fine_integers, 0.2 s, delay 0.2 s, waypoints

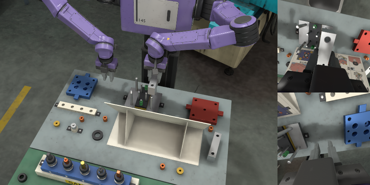R 318 -180 951, 0 0 -100, 2 -100 0, 24. L 318 50 1011, 0 0 -100, 0 100 0, 32. Base. Camera 1202 211 1975, -62 -17 -77, -26 97 0
31848,-17989,95132,-31400,-253,48,2439,31850,5035,101126,11,31401,-18,3193,0,0,0

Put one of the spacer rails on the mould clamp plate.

31828,-17990,95140,-31438,-130,43,2439,31903,5032,99560,12,31399,-17,2148,-16,0,-14
